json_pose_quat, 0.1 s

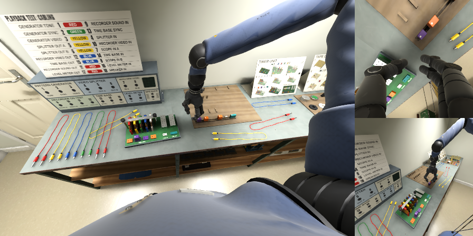R 598 -161 138, 0 0 -100, -78 -63 0, 29, tips 0 -26 176, 15 25 178, -15 25 178. Base. Head -7 52. Camera 131 -15 713, 61 -7 -79, -12 -99 0
{"arm": {"position": [0.598, -0.161, 0.138], "rotation": [0.000, 0.902, -0.433, -0.002], "gripper": 0.029, "thumb": [0.000, -0.026, 0.176], "index": [0.015, 0.025, 0.178], "middle": [-0.015, 0.025, 0.178]}, "base": [0.000, 0.000, 0.000], "head": [-0.122, 0.903]}

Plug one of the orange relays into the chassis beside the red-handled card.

{"arm": {"position": [0.607, -0.198, 0.135], "rotation": [-0.001, 0.833, -0.554, 0.001], "thumb": [0.000, -0.027, 0.176], "index": [0.015, 0.024, 0.178], "middle": [-0.015, 0.024, 0.178]}}
